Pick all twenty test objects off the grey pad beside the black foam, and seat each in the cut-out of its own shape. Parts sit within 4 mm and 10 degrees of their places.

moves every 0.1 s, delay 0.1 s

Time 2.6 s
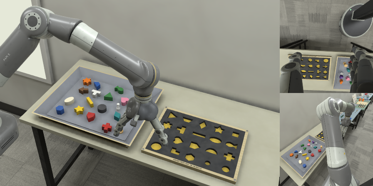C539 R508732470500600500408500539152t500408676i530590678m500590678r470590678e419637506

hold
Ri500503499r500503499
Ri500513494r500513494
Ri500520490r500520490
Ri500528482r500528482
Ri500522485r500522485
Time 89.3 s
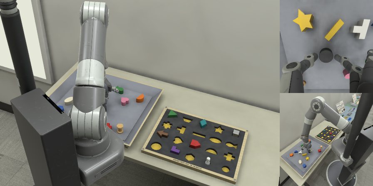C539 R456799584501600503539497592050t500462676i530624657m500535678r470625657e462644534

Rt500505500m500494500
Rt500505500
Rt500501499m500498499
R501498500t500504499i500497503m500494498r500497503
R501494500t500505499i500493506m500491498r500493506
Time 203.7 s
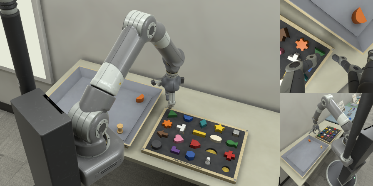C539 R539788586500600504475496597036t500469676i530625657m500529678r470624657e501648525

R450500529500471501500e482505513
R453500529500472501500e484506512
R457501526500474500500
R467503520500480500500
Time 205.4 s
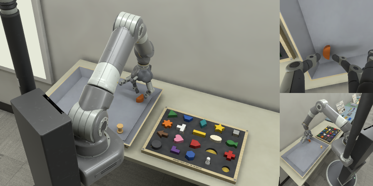C539 R509794605497600502422497562036t500469676i530625657m500529678r470625657e493656535

R500514500t500504500m500496500
R500513500
R500509500t500504500m500496500
R499504500t500504500m500496500
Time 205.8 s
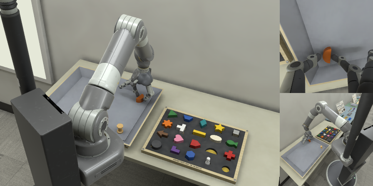C539 R509799606497600502422497562029t500472676i530625657m500525678r470625657e494660537

Rt500504500m500496500
R500500499t500504500m500496500
Rt500504500m500495500
R500497500t500501500i500499501m500497499r500499501
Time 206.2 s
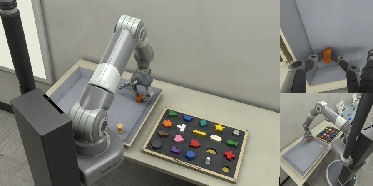C539 R509799605497600502422497562024t500476676i530625657m500523678r470625657e494660537

R500494500t500503498i500494505m500493497r500495504
R500487499i500493506r500493506
R501479498500501500500t500506499i500493506m500492498r500493506
R504476496500506500500t500506499i500492506r500492506
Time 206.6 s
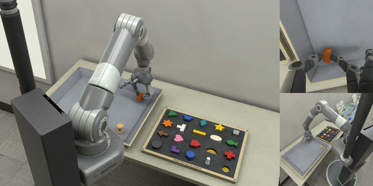C539 R509793605497600502422497563023t500475675i530618662m500521677r470619662e493656534

R508478493500511500500i500492506r500492506
R513486487500519500500i500492506r500492505
R518493482500526500500i500492505r500492505
R521497478500530501500
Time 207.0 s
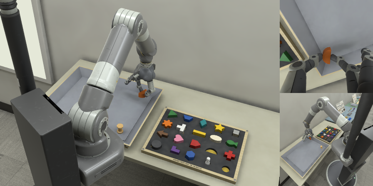C539 R514787599498600503443496582022t500476676i530609669m500522678r470609669e493649530

R523499477499533501500i500497502r500493504
R524500476499534500500i500496502r500494503
R523500476500534499500
R523500476500534500500i500498501r500496502
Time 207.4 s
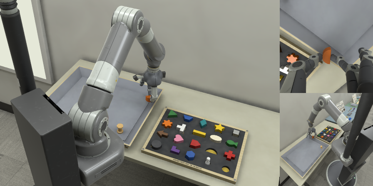C539 R524787589500600504492496600022t500476676i530603672m500522678r470602673e492645527

R523499476500534500500i500497501e496495497
R524500476499534500500e495496499
R523500477499534500500
R523500476500534500500
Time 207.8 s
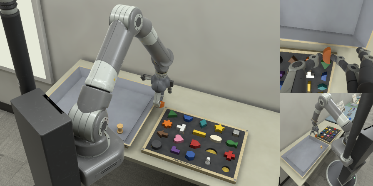C539 R534787578501600503545497589022t500476676i530600673m500522678r470600674e492643526

R524500476500534499500
R523499476500534499500
R523500477500534500500
R524500476500534500500
